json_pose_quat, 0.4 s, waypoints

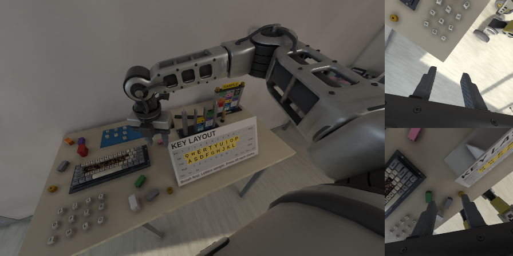R 408 -44 217, 0 0 -100, -53 -85 0, 44. L 300 380 259, 0 0 -100, -94 -35 0, 44. Base. Head -25 45. Camera 114 -34 556, 64 -30 -71, -42 -91 0
{"right": {"position": [0.408, -0.044, 0.217], "rotation": [0.001, 0.961, -0.278, 0.003], "gripper": 0.044}, "left": {"position": [0.300, 0.380, 0.259], "rotation": [0.000, 0.821, -0.570, -0.001], "gripper": 0.044}, "base": [0.000, 0.000, 0.000], "head": [-0.435, 0.786]}

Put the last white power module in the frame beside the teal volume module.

{"right": {"position": [0.338, 0.082, 0.180], "rotation": [-0.001, 0.999, -0.032, 0.002]}, "head": [-0.434, 0.785]}
